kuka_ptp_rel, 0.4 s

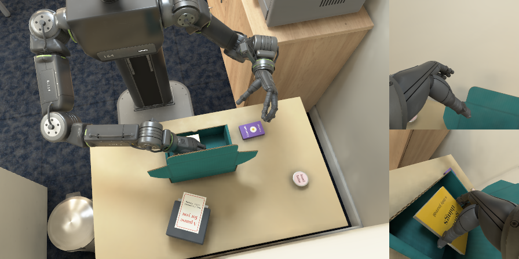R joints 66 9 -75 89 68 -60 -18, 468 148 79, 16 3 -99, -1 100 3, 81, tips 12 -11 103, 18 89 104, 4 89 105, -10 89 102, -24 82 89. L joints -2 37 40 134 68 -59 50, 453 339 309, 62 -68 -39, -78 -48 -40, 81, tips 13 10 103, 18 -89 104, 3 -89 105, -11 -90 102, -24 -88 86. Torso joints 635. Base. Camera 801 141 1051, -39 4 -92, 18 98 -3

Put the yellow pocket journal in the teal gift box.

R: PTP_REL {A1 -3.96, A2 -0.29, A3 -1.88, A4 -3.11, A5 -2.25, A6 3.93, A7 -2.77}
R: GRIP(71.9)
